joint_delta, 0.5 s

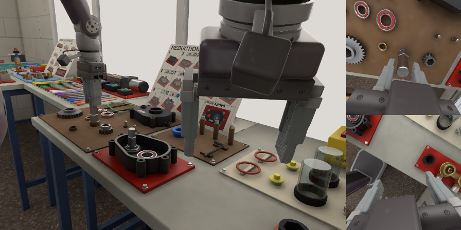R joints 55 13 22 108 27 42 -117, 308 -431 1057, 23 19 -95, 65 -76 0, 94. L joints -4 24 27 103 0 27 4, 422 163 971, 0 0 -100, 1 -100 0, 39. Torso joints 778. Base. Camera 82 -561 1168, 66 69 -30, 73 -69 3

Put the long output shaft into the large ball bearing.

L500492496503499510501461 B500500500
